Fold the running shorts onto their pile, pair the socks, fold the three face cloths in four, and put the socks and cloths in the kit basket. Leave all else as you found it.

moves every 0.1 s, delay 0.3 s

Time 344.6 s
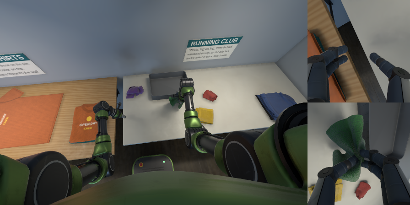C561 R550710377495589546490454588000t500492641i512510644m488507644e551649282 L429723348496593537590520461046t500532646i512469647m488469647e438653252

R504518472505500500500
R504519472505500500500
R504519472506500500500
R503518472506500501500
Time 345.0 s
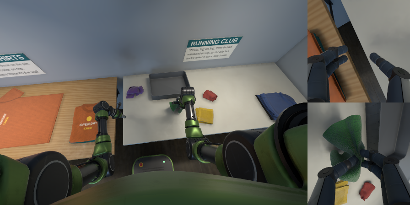C561 R551716368494586551490449585000t500492641i512510644m488507644e551652270 L429723348496593537590520461046t500532646i512469647m488469647e438653252

R503518471506500501500i500480490
R503518472506500501500
R503519472506500500500
R503519472506500500500t500523487
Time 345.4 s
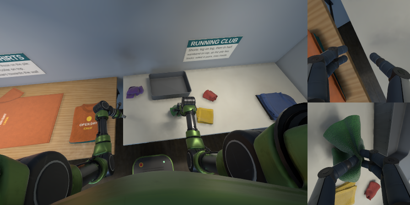C561 R552723359494582557491443582000t500492641i512510645m488507644e551654257 L429723348496593537590520461046t500532646i512469647m488469647e438653252

R504519472506500500500m500482491
R504519473506500501500
R503520473506499501500
R503520474505499501500i500479490
